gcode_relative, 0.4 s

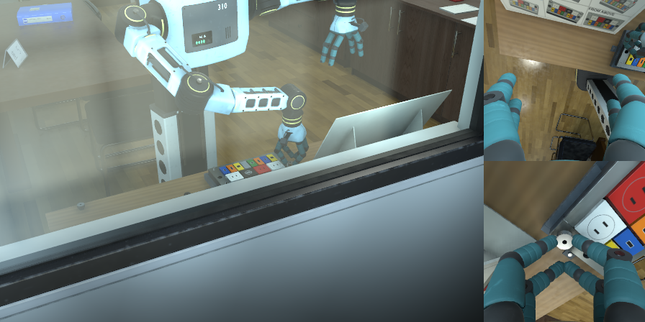R 366 120 62, -5 7 -100, -85 -53 1, 14, tips 18 -15 131, 19 16 131, -19 5 127, -19 -6 127. L 322 361 337, 0 0 -100, 0 -100 0, 112, tips 19 66 131, 19 -66 131, -19 -66 131, -19 66 131. Base. Camera 1537 -896 966, -71 49 -51, 59 81 -3

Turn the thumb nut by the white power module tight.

T1 G91 G1 X14.4 Y0.1 Z-0.1 A0.2 B-0.4 C-47.9 S0.1
